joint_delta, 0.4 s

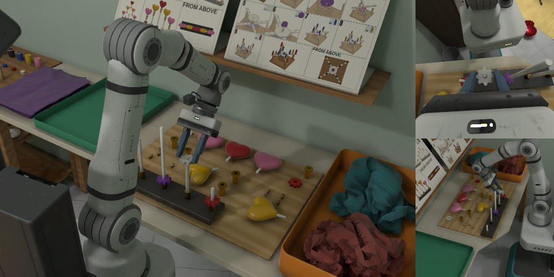R joints 9 12 117 -1 89 -1, 353 -50 965, -61 8 -79, 13 99 0, 41. Torso joints 391. Base. Camera -497 -480 1685, 75 33 -57, 41 -91 2

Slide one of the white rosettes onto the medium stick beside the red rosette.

R500519514500467501491
